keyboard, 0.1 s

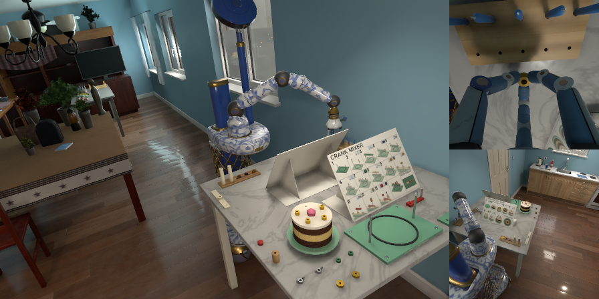R 559 808 1681, 1 100 0, -5 0 -100, 12, tips 0 -15 146, 12 7 146, -12 7 145. Base. Camera 876, -7 41 91, 99 16 0

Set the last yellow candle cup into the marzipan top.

> a20 r5 s11 x12
